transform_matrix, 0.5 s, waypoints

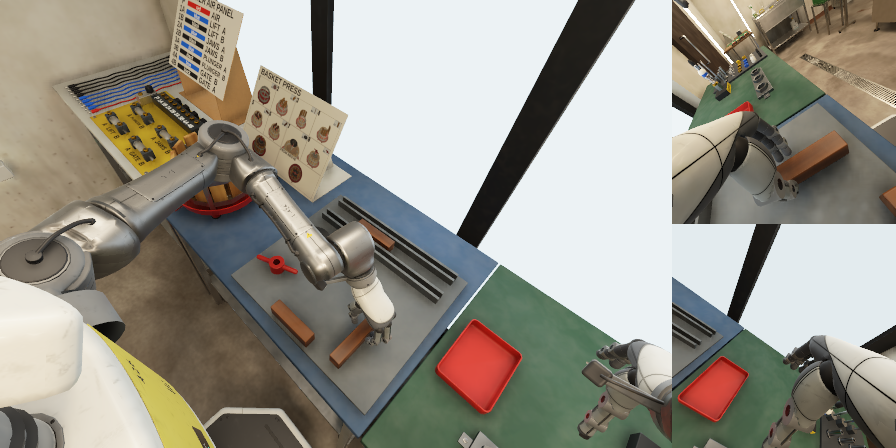R 558 -362 304, 0 0 -100, 100 0 0, 104, tips 9 -10 133, 25 112 135, 7 113 135, -11 113 131. L 476 -29 58, -6 10 -99, -2 99 10, 36, tips 14 -24 134, 25 -76 136, 7 -76 136, -11 -44 71. Base. Camera 211 -175 782, 47 44 -77, 71 -70 3
right matrix: 0.000 1.000 -0.003 0.558 1.000 0.000 0.001 -0.362 0.001 -0.003 -1.000 0.304; gripper: 0.104; thumb: 0.009 -0.010 0.133; index: 0.025 0.112 0.135; middle: 0.007 0.113 0.135; ring: -0.011 0.113 0.131
left matrix: -0.998 -0.017 -0.064 0.476 -0.024 0.994 0.103 -0.029 0.062 0.105 -0.993 0.058; gripper: 0.036; thumb: 0.014 -0.024 0.134; index: 0.025 -0.076 0.136; middle: 0.007 -0.076 0.136; ring: -0.011 -0.044 0.071
base: 0.000 0.000 0.000

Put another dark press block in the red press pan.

right matrix: -0.001 1.000 -0.001 0.558 1.000 0.001 0.000 -0.361 0.000 -0.001 -1.000 0.304
left matrix: -0.998 -0.013 -0.061 0.476 -0.020 0.994 0.109 -0.027 0.059 0.110 -0.992 0.040; gripper: 0.013; thumb: 0.015 -0.029 0.134; index: 0.025 -0.071 0.135; middle: 0.006 -0.069 0.135; ring: -0.011 -0.044 0.072
